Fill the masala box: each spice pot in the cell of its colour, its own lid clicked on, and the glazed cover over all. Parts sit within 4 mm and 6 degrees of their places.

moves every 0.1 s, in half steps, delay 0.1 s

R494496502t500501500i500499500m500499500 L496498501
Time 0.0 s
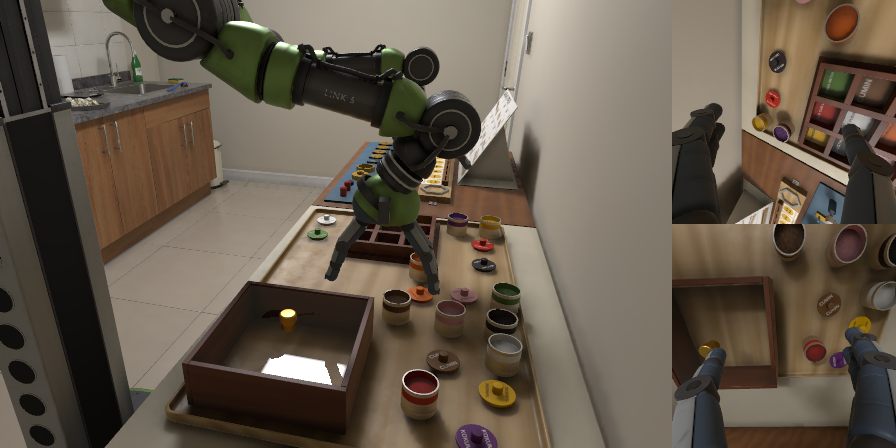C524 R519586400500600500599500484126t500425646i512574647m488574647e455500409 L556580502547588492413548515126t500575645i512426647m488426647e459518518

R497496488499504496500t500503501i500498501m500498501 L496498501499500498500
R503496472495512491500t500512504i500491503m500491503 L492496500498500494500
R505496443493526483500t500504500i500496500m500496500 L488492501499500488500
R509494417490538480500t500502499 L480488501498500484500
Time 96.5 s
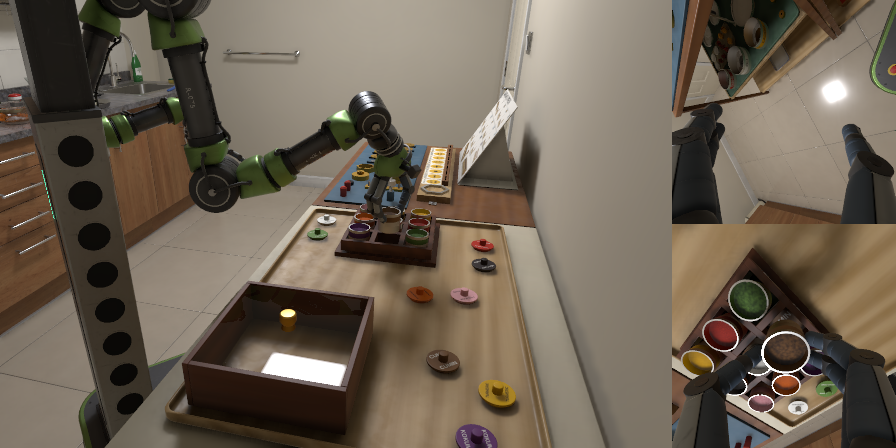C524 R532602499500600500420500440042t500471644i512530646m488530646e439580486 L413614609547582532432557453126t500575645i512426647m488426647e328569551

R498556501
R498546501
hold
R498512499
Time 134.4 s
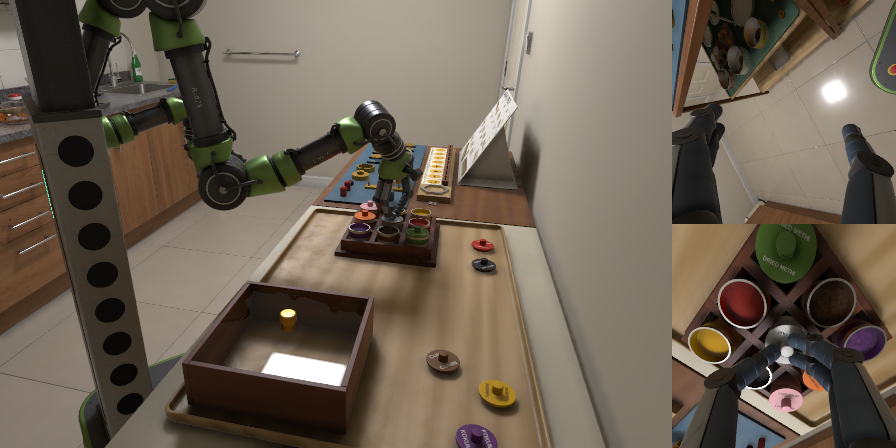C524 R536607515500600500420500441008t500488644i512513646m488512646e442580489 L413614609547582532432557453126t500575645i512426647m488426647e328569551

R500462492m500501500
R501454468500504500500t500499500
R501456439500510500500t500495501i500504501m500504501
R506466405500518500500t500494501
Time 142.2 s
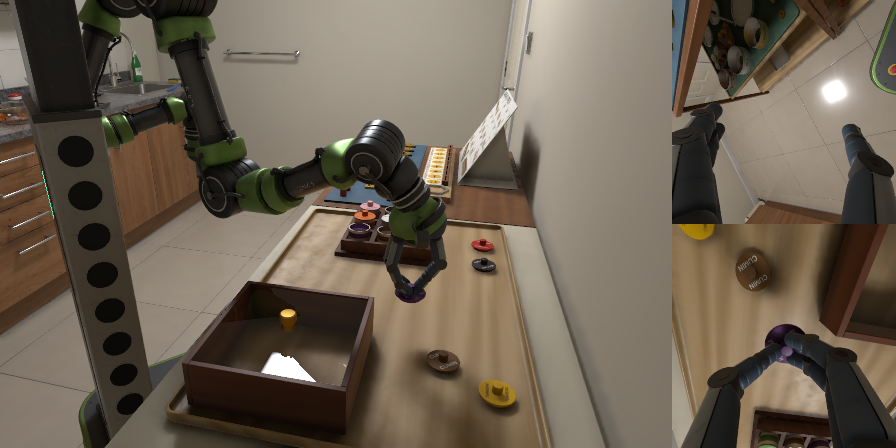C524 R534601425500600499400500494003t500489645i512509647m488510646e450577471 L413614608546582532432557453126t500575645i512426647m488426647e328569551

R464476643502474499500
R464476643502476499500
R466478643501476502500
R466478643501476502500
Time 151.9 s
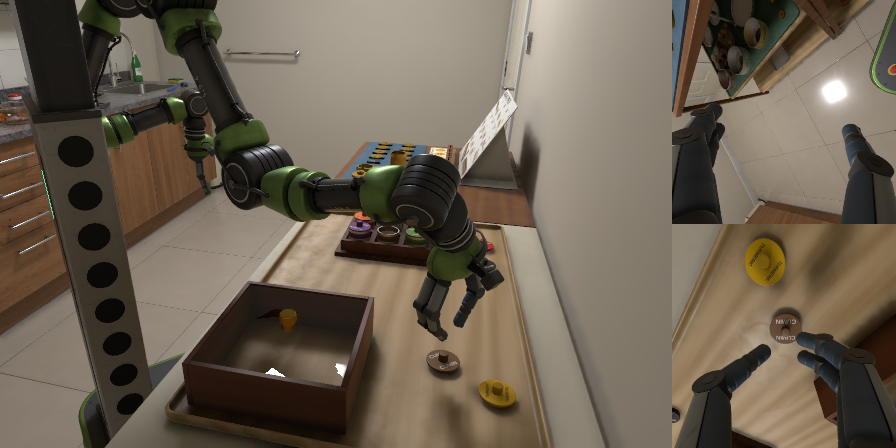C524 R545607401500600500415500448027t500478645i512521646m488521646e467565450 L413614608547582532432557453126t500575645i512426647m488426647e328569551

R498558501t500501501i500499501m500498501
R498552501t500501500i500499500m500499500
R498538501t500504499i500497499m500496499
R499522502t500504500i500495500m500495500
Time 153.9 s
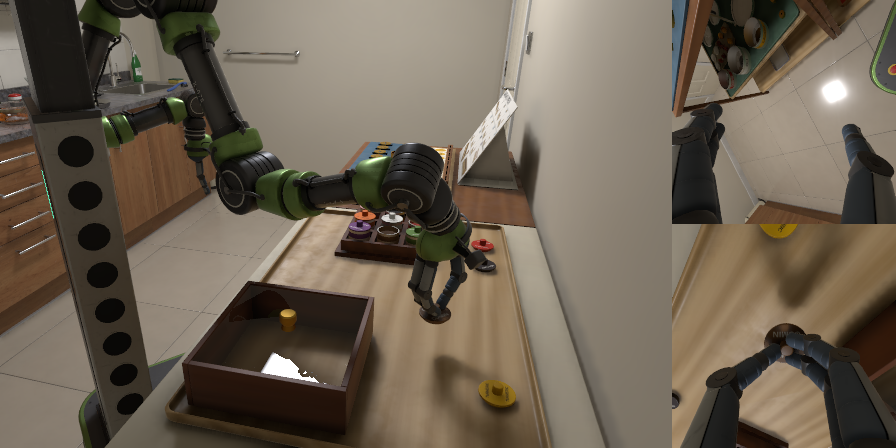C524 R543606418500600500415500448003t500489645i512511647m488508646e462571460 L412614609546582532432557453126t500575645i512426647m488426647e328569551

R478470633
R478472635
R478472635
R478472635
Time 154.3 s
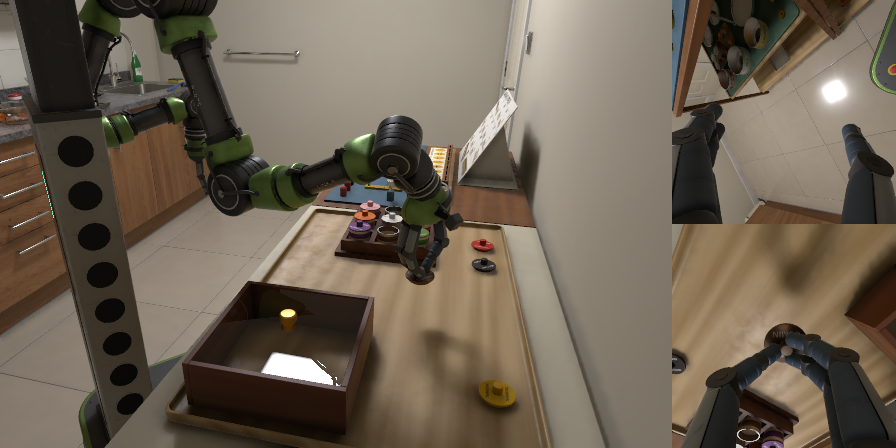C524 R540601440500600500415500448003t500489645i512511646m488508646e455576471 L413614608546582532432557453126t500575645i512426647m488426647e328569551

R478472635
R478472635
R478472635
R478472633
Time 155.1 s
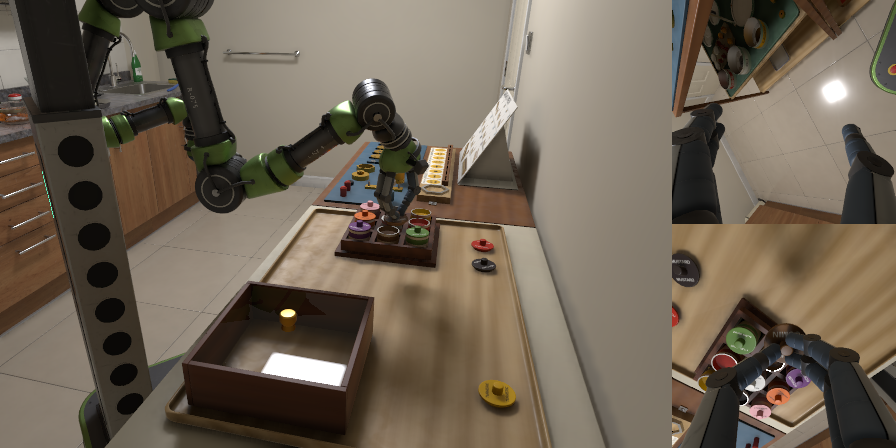C524 R534592485500600499415500448003t500489645i512511646m488508646e444580484 L413614609547582532432557453126t500575645i512426647m488426647e328569551

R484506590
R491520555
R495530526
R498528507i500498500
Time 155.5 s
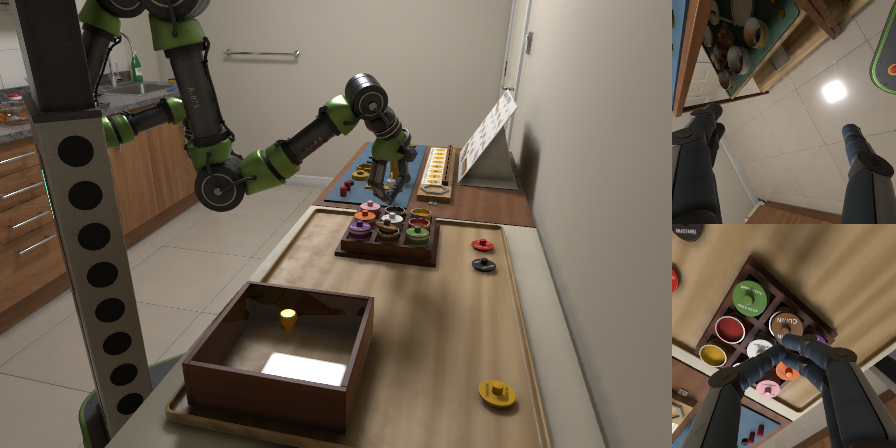C524 R531593501500600500415500448000t500494642i512506644m488504645e442580487 L413614609547582532432557453126t500575645i512426647m488426647e328569551

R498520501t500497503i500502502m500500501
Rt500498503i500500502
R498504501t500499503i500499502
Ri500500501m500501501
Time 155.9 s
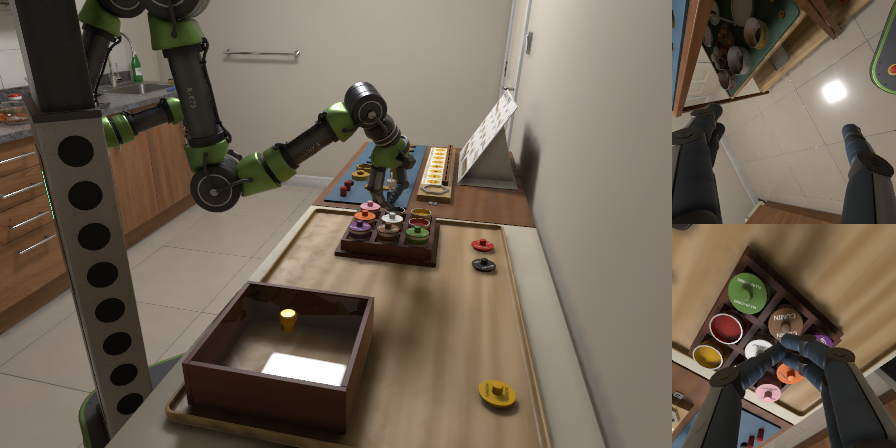C524 R531597502500600500415500448000t500493644i512506646m488504646e440580487 L413614609547582532432557453126t500575645i512426647m488426647e328569551

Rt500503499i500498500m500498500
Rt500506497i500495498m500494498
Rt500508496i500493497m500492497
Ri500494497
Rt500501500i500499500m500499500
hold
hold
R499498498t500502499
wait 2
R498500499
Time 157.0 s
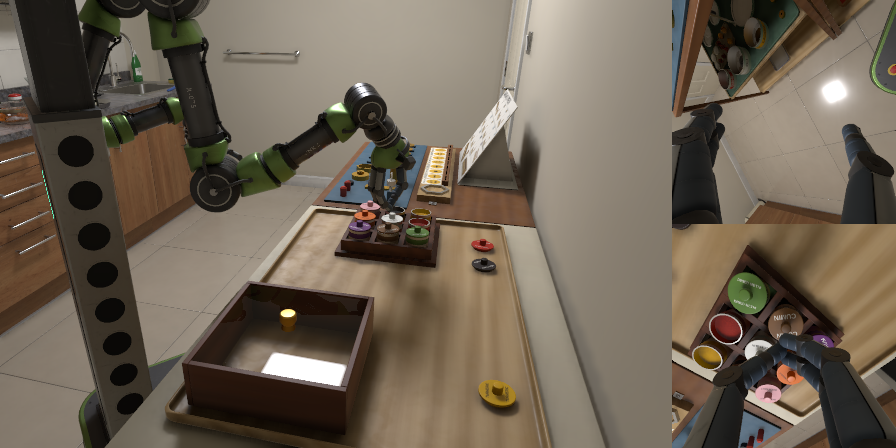C524 R531597502500600500415500448000t500494645i512504646m488503647e440580487 L413614609547582532432557453126t500575645i512426647m488426647e328569551

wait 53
R499502498i500499499m500499499
R501506496t500499500i500501500m500502500
R502512493t500490501i500511500m500512500
R504516491t500486500i500514500m500515500
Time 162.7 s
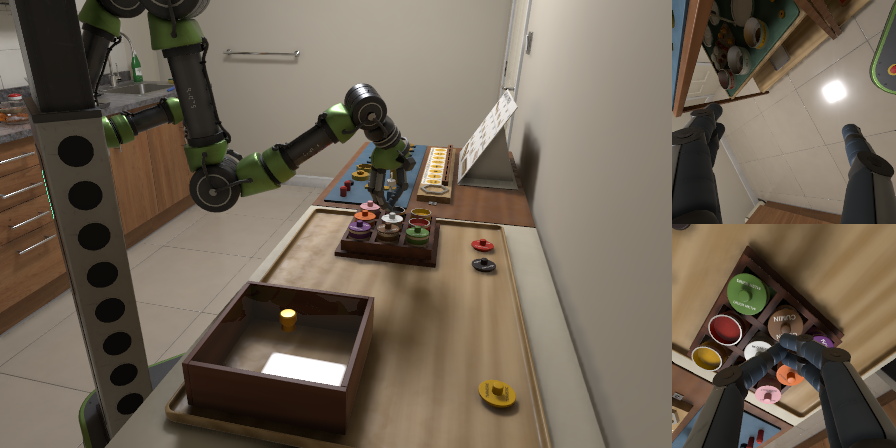C524 R531597501500600500415500448000t500494645i512504646m488504646e439580487 L413614609547582532432557453126t500575645i512426647m488426647e328569551

R504520491t500488500
R504522491t500493500
R502522493
R501522496
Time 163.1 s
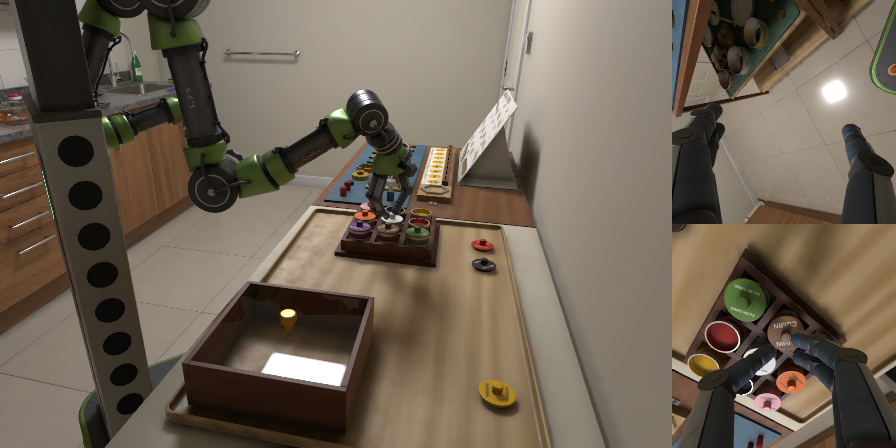C524 R532601500500600500415500448019t500481645i512517646m488517646e439581487 L413614609547582532432557453126t500575645i512426647m488426647e328569551

R499522498
R498520499
R498518499t500503499i500498499m500498499
R498514499t500501500i500499500m500498500
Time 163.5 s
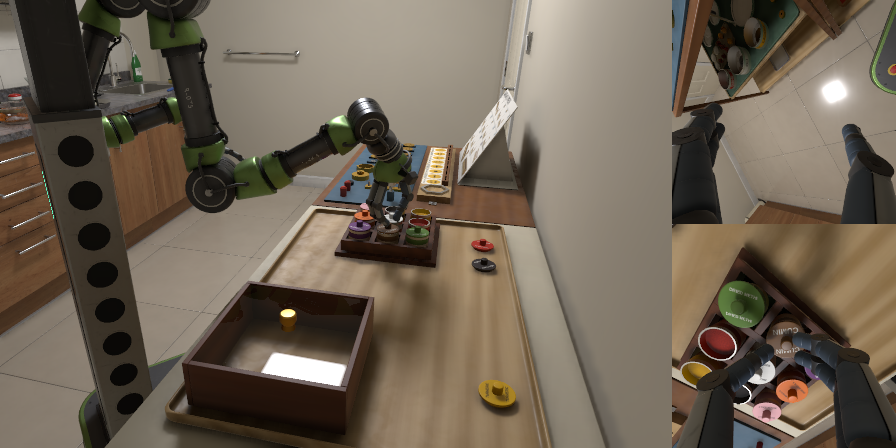C524 R532604500500600500415500448021t500480645i512518646m488518646e437581486 L413614609547582532432557453126t500575645i512426647m488426647e328569551

R498510501t500502500i500498500
R500506500t500505498i500497499m500496499
Rt500499500i500501500m500501500
Rt500499501i500501501m500501501
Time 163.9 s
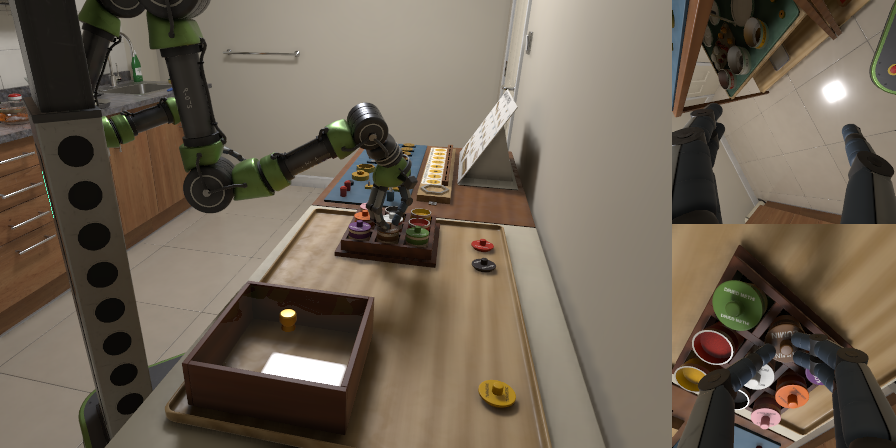C524 R532606499500600500415500448018t500482645i512517646m488517646e437581486 L413614609547582532432557453126t500575645i512426647m488426647e328569551

hold
Rt500503501i500497501m500496501
Rt500505500i500495500m500495500
Rt500505500i500494500m500494500
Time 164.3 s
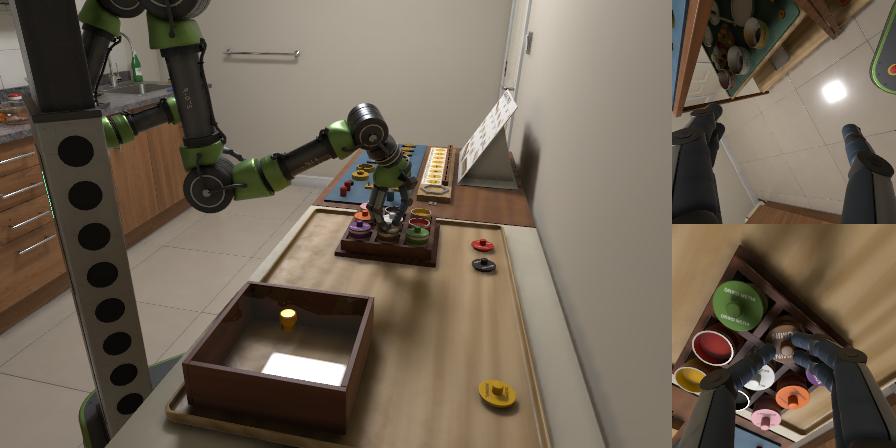C524 R532607499500600500415500448016t500483646i512516647m488516647e437581486 L412614609547582532432557453126t500575645i512426647m488426647e328569551

Rt500505500i500494500m500494500
Rt500505500i500495500m500494500
R498500501t500503500i500494500m500494500
Rt500502499i500498499m500497499
Rt500506497i500496497m500495497
Rt500509495i500494496m500494496
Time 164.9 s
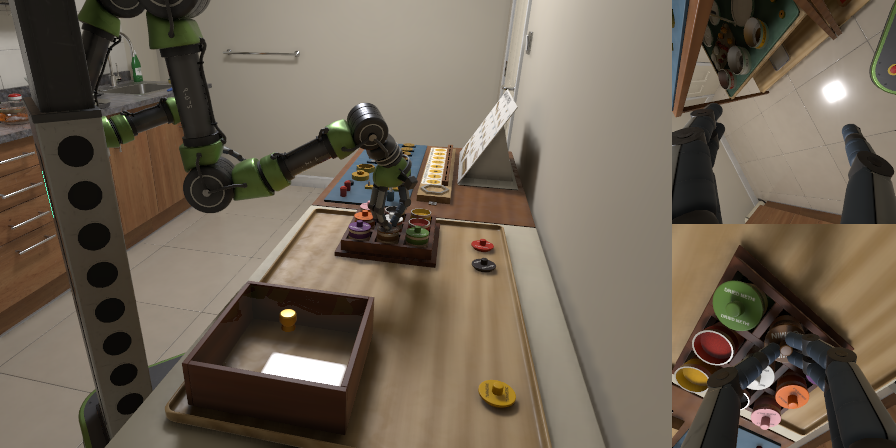C524 R532606499500600500415500448006t500488646i512510648m488510648e437581486 L412614609547582532432557453126t500575645i512426647m488426647e328569551

Rt500510496i500493497m500493497
Rt500508496m500493497
R498504499t500508497
R498508499
R498516499
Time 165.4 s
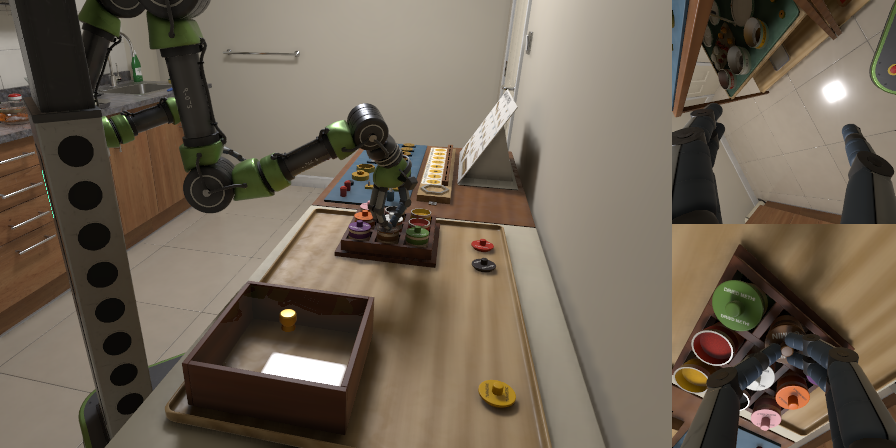C524 R532607500500600500415500448003t500489645i512510646m488510646e436581486 L413614609547582532432557453126t500575645i512426647m488426647e328569551

R498522501
R498530499
R498532499
hold
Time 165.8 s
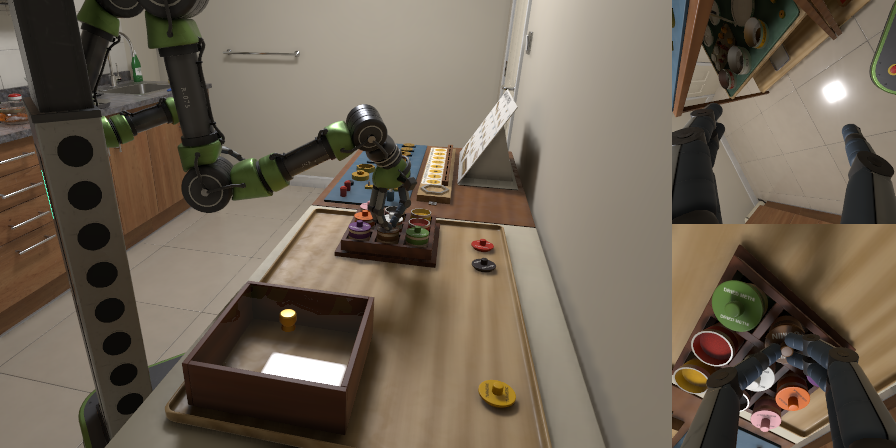C524 R532607499501600500415501448003t500489645i512510646m488509646e436581486 L412614609547582532432557453126t500575645i512426647m488426647e328569551

hold
hold
R498524501
R498516501
R498510501t500505498i500496499m500497499
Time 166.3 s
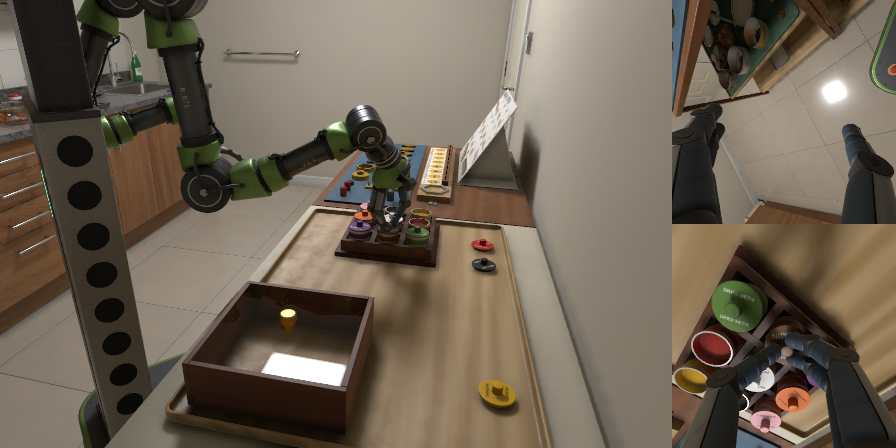C524 R532607499501600500415501448003t500489645i512510646m488509646e436581486 L412614609547582532432557453126t500575645i512426647m488426647e328569551

R498504501t500499500i500501500m500502500
R498500501t500495501i500505501m500505501
R498498501t500494501i500506501m500506501
R498494499t500494501i500506501m500506501
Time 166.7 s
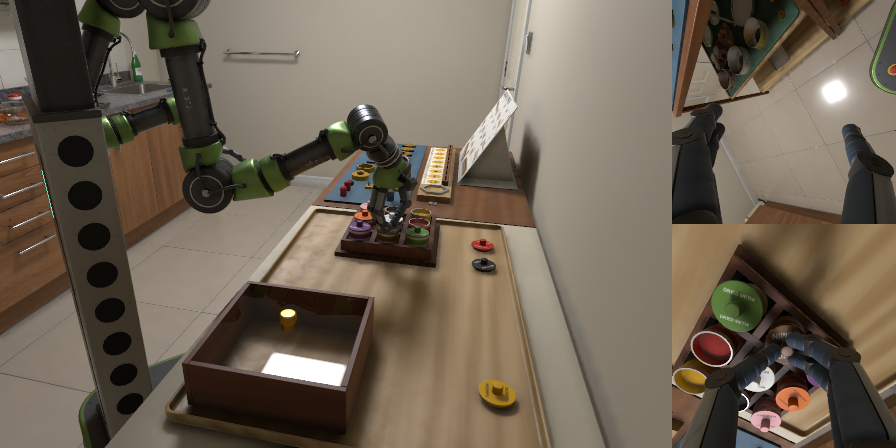C524 R532607500500600500415500448007t500488645i512511646m488512646e436581486 L412614609547582532432557453126t500575645i512426647m488426647e328569551

R498490499t500495501
R499476498m500502500
R500464494t500500501i500499500m500499500
R508456469500502500500t500501500i500499500
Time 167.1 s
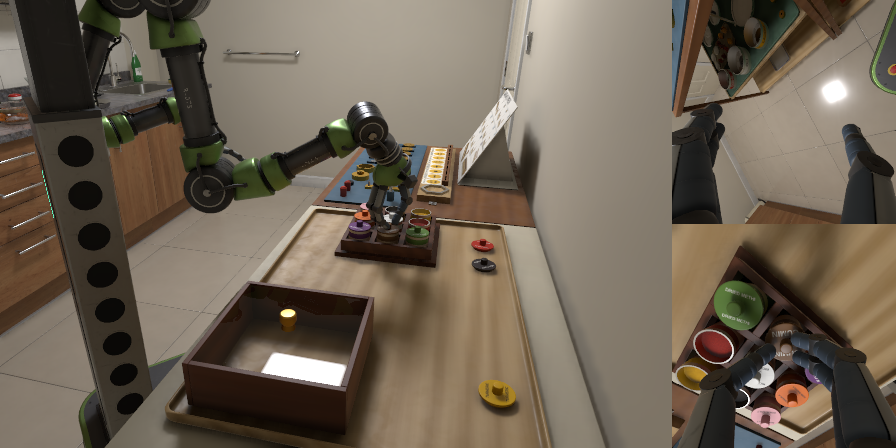C524 R532605499500600500415500448017t500482646i512516647m488516647e437581486 L413614609547582532432557453126t500575645i512426647m488426647e328569551

R514456440500504500500t500499500i500502500m500502500
R521466407500508500500
R527478384500510500500t500497500i500504500m500504500
R531490368500512500500t500496500i500504500m500504500
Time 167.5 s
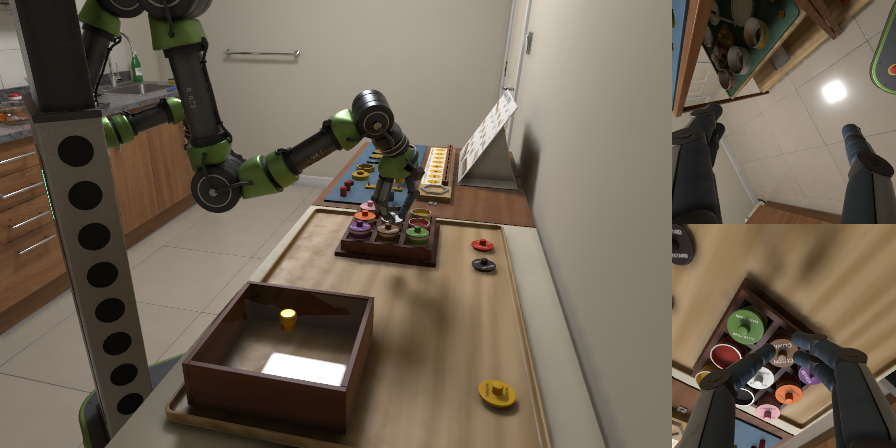C524 R535599489500600500413500450019t500482646i512517647m488517647e441580485 L413614609547582532432557453126t500575645i512426647m488426647e328569551

R532496364498512501500
R531498362498512501500t500496500i500504500m500504500
R532500364498512501500
R532498364500512500500
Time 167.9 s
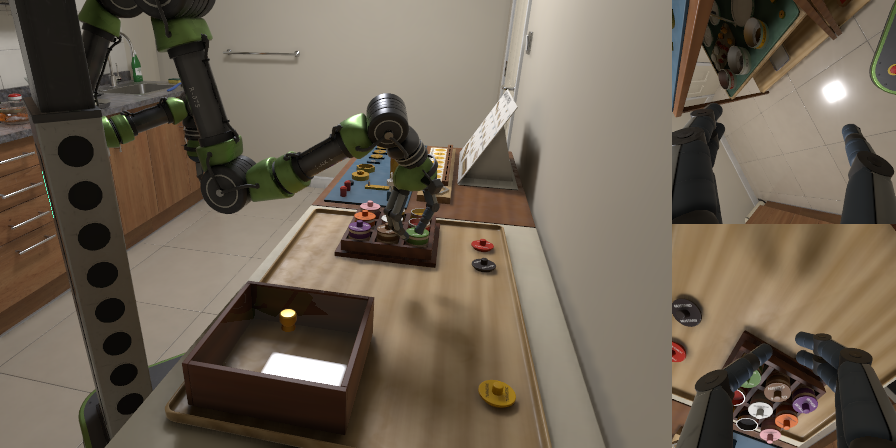C524 R541598467500600500410500456027t500478646i512521647m488521647e449579481 L413614609547582532432557453126t500575645i512426647m488426647e328569551

R532498364499512498500
R531498362499512498500
R531498362498512499500
R532498364498512501500
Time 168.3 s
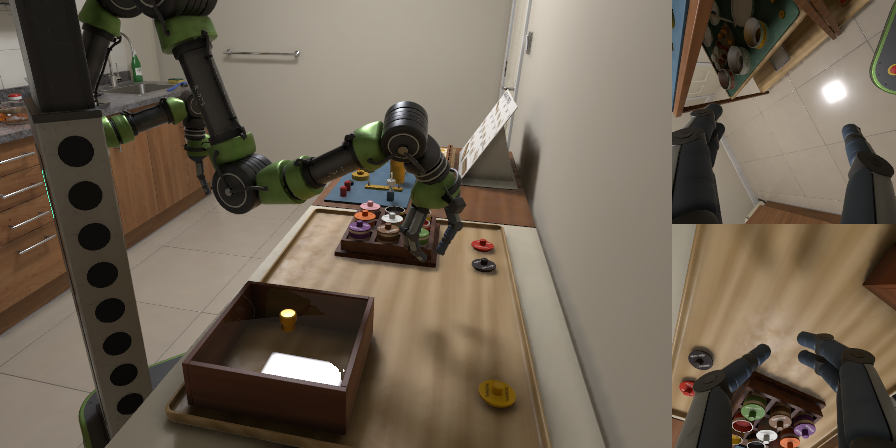C524 R546598444500600501407500462029t500476646i512523647m488523647e457576473 L413614609547582532432557453126t500575645i512426647m488426647e328569551

R532498364498512501500
R532498364498512499500
R532498364498512499500
R530498366499512498500
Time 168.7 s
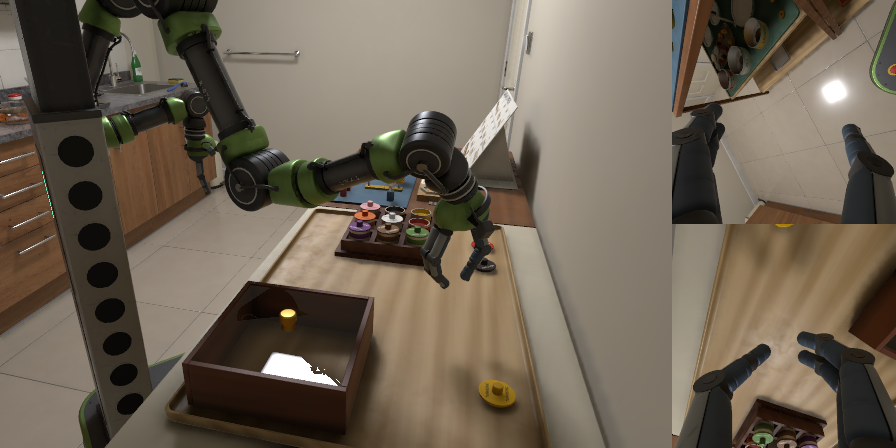C524 R552598421500600500405500469029t500476646i512523647m488523647e466570462 L413614608547582532432557453126t500575645i512426647m488426647e328569551

R530498366499512498500
R530500366499512498500
R530504371498512499500
R526512387498510501500
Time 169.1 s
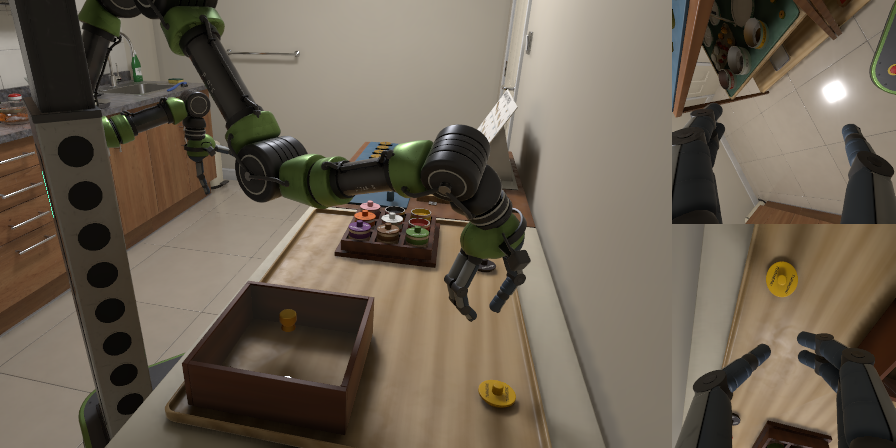C524 R558599398500600501403500476029t500476646i512523647m488523647e474561449 L413614608547582532432557453126t500575645i512426647m488426647e328569551

R520522409498508501500
R511530443
R504534472
R500528492
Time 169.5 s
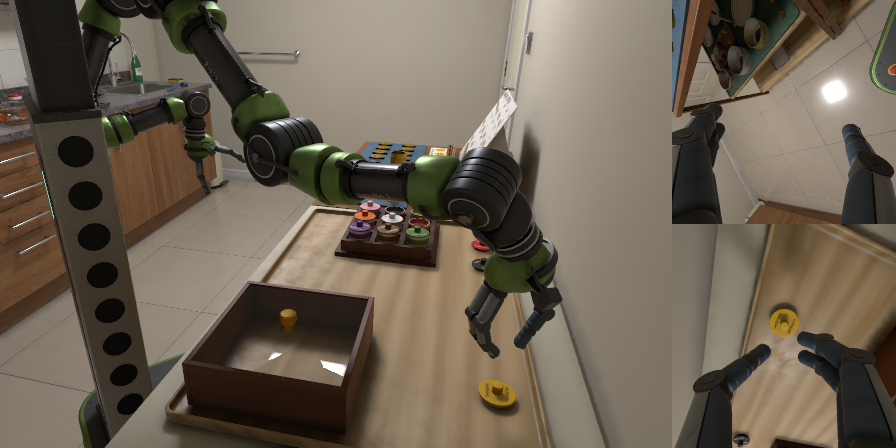C524 R561603384499600501402499480029t500476646i512523647m488523647e480550439 L413614608547582532432557453126t500575645i512426647m488426647e328569551

R500518500
hold
R499504502
hold
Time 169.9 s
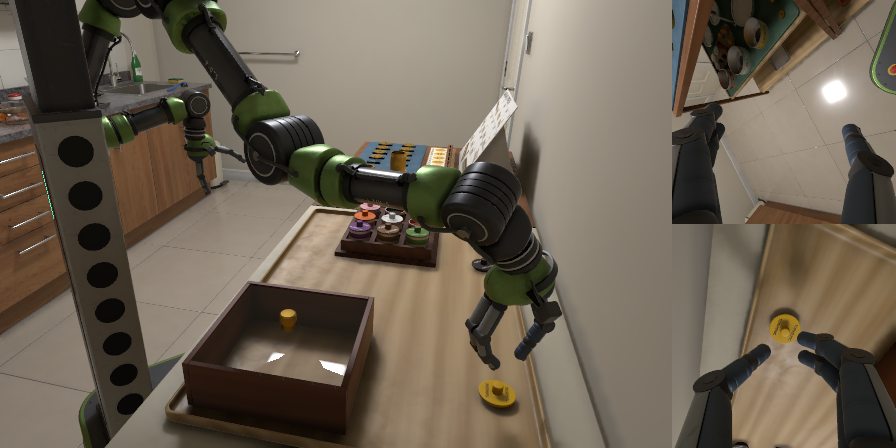C524 R561606383500600500402500480029t500476646i512523647m488523647e480549438 L413614608547582532432557453126t500575645i512426647m488426647e328569551

hold
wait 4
R497496503
hold
hold
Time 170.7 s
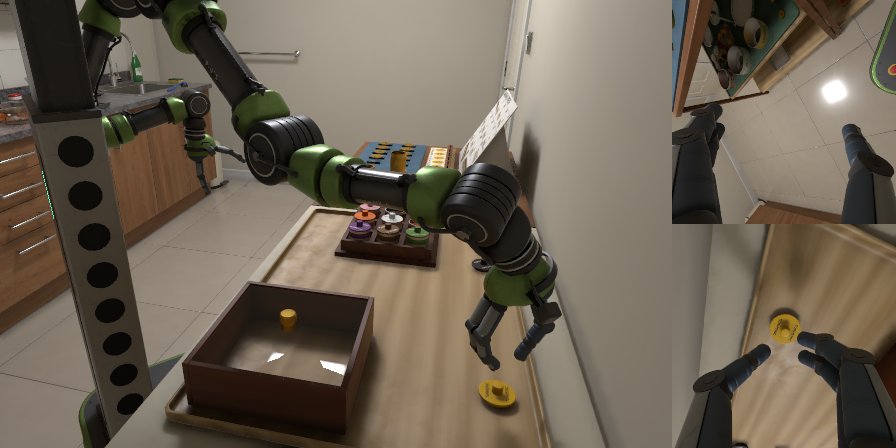C524 R561606383500600500402500480029t500476646i512523647m488523647e480549438 L413614608547582532432557453126t500575645i512426647m488426647e328569551

hold
R498514501t500502500i500499500m500499500
R498532501t500503500i500496500m500496500
R498550501t500504499i500497499m500497499
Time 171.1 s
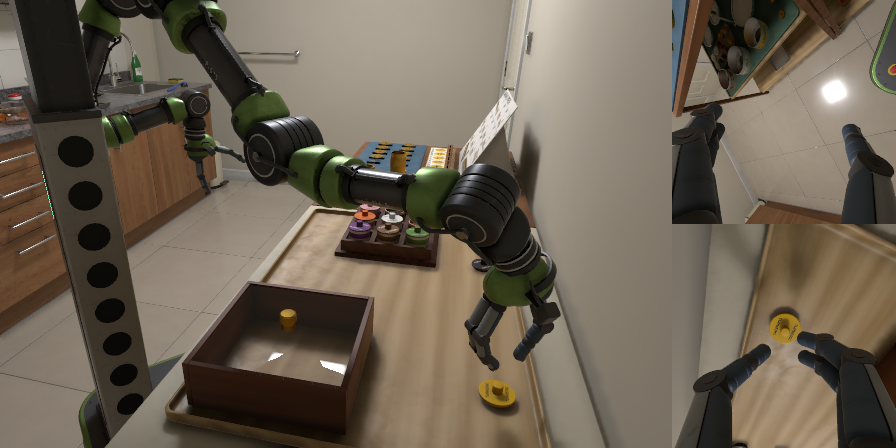C524 R561607384500600500402500480028t500477646i512523647m488522647e480550439 L413614608547582532432557453126t500575645i512426647m488426647e328569551

R498558501t500504500i500496500m500497500
R498556501499500498500t500503499i500498499
R499546502t500505498i500496499m500496499
R499530502t500505500i500495500m500495500
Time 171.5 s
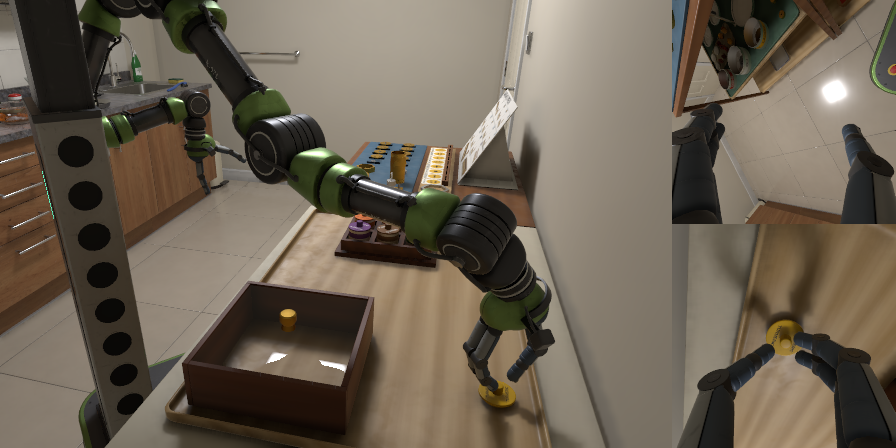C524 R561617384500600500402500480021t500481645i512519646m488519647e481549438 L413614608547582532432557453126t500575645i512426647m488426647e328569551

R498516501
R498506501i500497501m500496501
Rt500504500i500496500m500496500
Rt500505500i500495500m500495500
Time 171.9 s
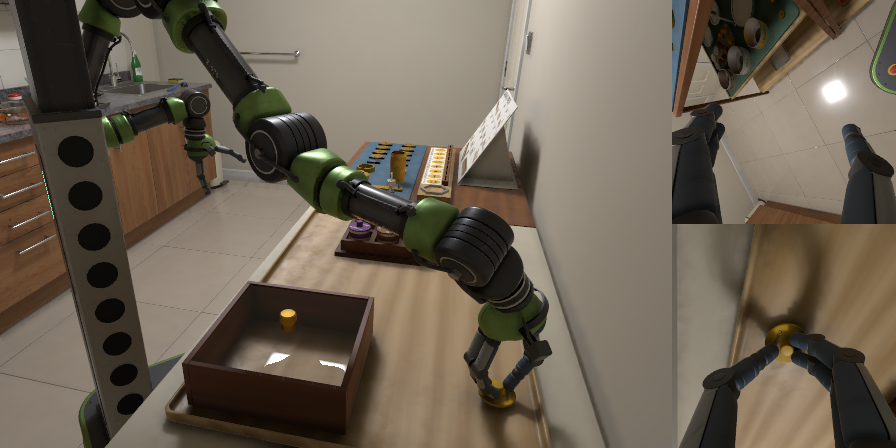C524 R562620384500600500402500480012t500486645i512514647m488514647e481548438 L413614608547582532432557453126t500575645i512426647m488426647e328569551

Ri500495500m500495500
Rt500499500i500498500m500495500
Rt500499500i500500499m500495500
R497492503t500504499i500497499m500498499
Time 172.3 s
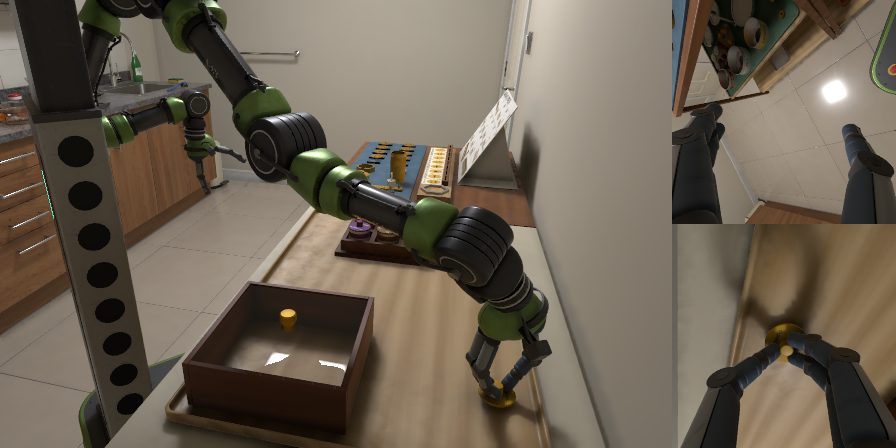C524 R561620384500600500402500480006t500488646i512512647m488510647e481548438 L412614608547582532432557453126t500575645i512426647m488426647e328569551

R497476503t500508497i500495498m500497498
R497458520500498500500t500511496i500493498m500496498
R495444549500496500500m500494497
R494446587500492500500
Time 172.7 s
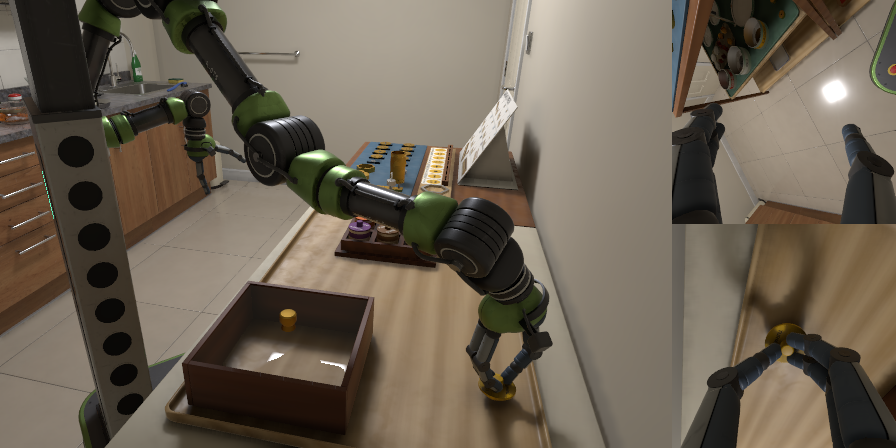C524 R561616385500600500402500479004t500490645i512511647m488510647e480549438 L413614608546582532432557453126t500575645i512426647m488426647e328569551

R491452615500488500500i500492497
R490462634500486500500t500507497
R490470640500486500500
R491474644501486502500
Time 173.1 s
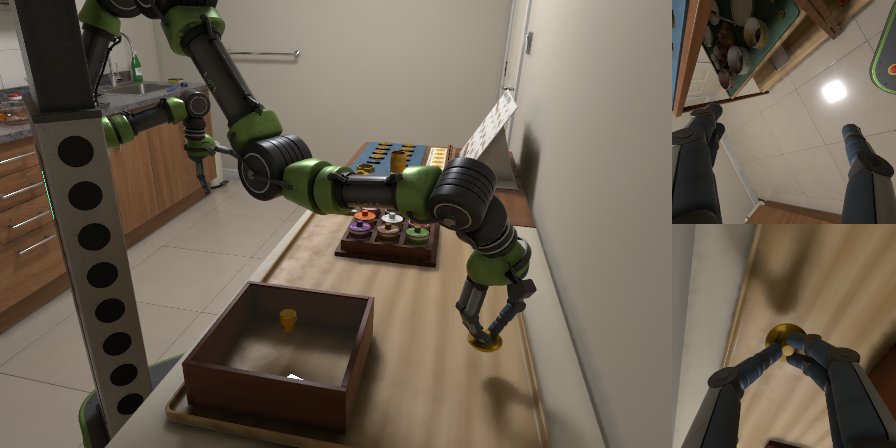C524 R560608404501600499404500473003t500490645i512511647m488509646e475560449 L413614609546582532432557453126t500575645i512426647m488426647e328569551

R491476644501486502500
R491476644502484501500
R489476645502484499500
R489476643502484499500
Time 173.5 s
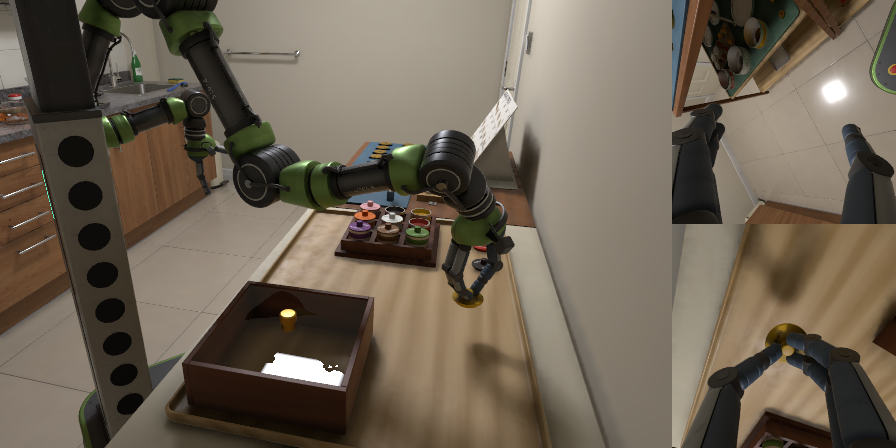C524 R559605427500600499406500465003t500490645i512511647m488509646e470568462 L413614609546582532432557453126t500575645i512426647m488426647e328569551

R489476645500486500500
R491476644500486500500
R491476644502486499500
R489476643502486501500
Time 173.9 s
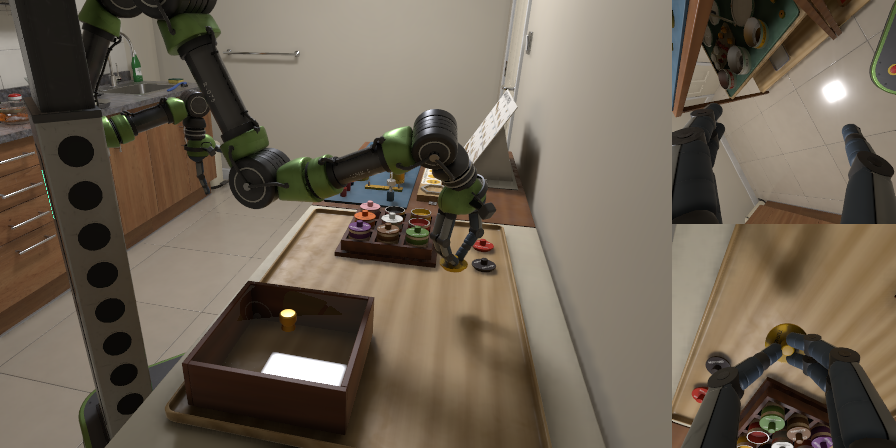C524 R558601451500600499410500457003t500490645i512511647m488509646e465572471 L413614609546582532432557453126t500575645i512426647m488426647e328569551

R489476645502484501500
R489476645501484502500
R491476644500484500500
R491476642502486499500
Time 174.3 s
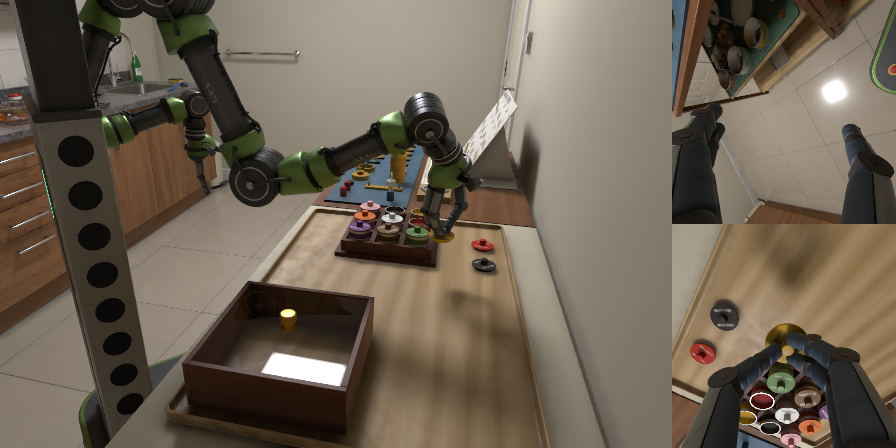C524 R557597475500600499414500449003t500490645i512511647m488509646e463574479 L413614609546582532432557453126t500575645i512426647m488426647e328569551

R489476643502486499500
R489476643502486499500
R489476645500486500500
R491478642500486500500
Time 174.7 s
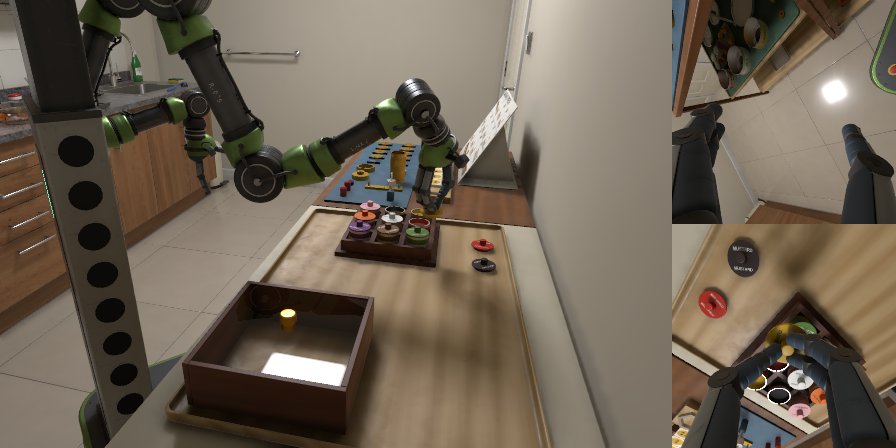C524 R555594499500600500418500442003t500490645i512511647m488509646e463575486 L413614609546582532432557453126t500575645i512426647m488426647e328569551

R491480642500486500500
R491488629502486499500
R491498613502488499500
R492514581502492499500
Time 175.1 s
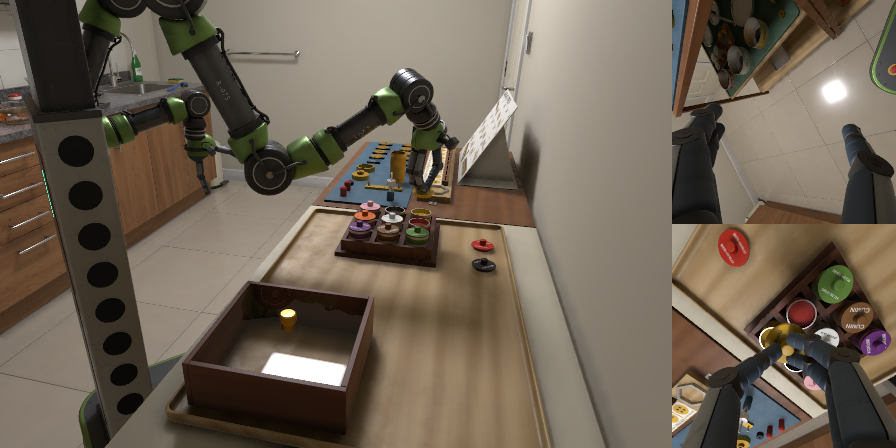C524 R554591522500600499423500436003t500490645i512511647m488509646e465573493 L413614609546582532432557453126t500575645i512426647m488426647e328569551

R495528547
R497532520
R497524503
R498514499
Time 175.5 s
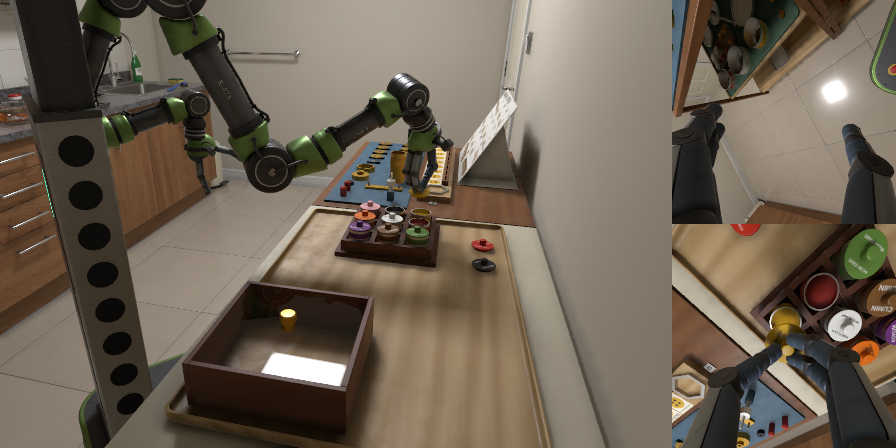C524 R554595530500600500425500434003t500490645i512511647m488509646e465573496 L413614609547582532432557453126t500575645i512426647m488426647e327569551

hold
hold
R498500501500498500500
hold
hold
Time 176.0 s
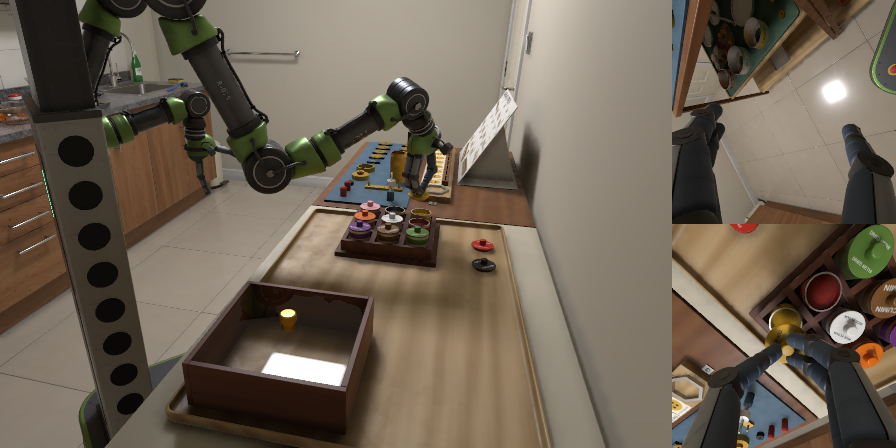C524 R554597530500600500425500434003t500490645i512511647m488509646e464574496 L413614609547582532432557453126t500575645i512426647m488426647e328569551

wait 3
R499498498
hold
hold
R498498499
hold
hold
R502506493
R505516490
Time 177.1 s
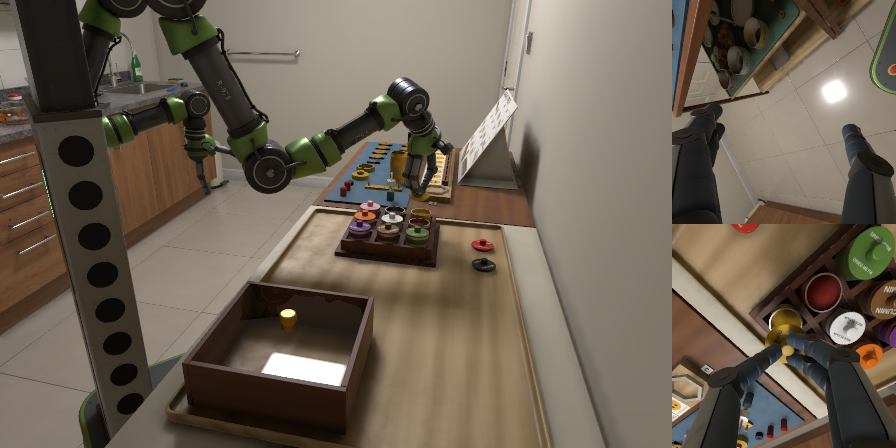C524 R554597530500600500425500433003t500490645i512511647m488509646e464574496 L413614609547582532432557453126t500575645i512426647m488426647e328569551

R509530487
R509536487499500498500
R505538490
R503534495
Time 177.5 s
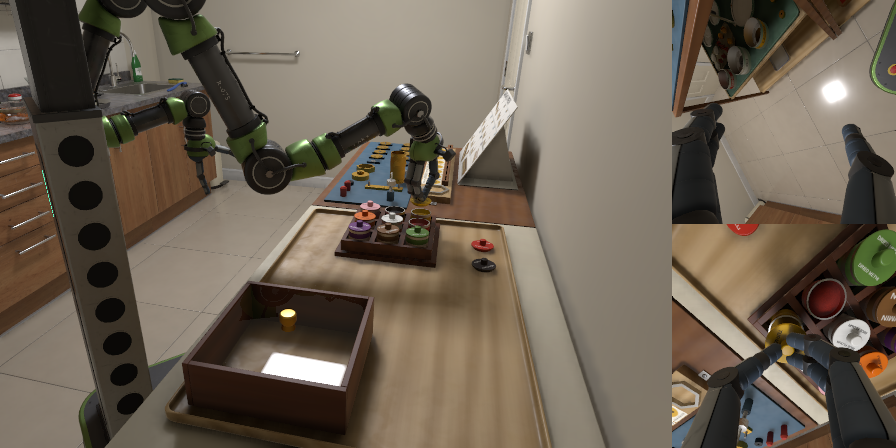C524 R555601528500600500425500433003t500490645i512511647m488509646e464574495 L413614609547582532432557453126t500575645i512426647m488426647e328569551

R499528498
R498524499
R498522499
R498522499
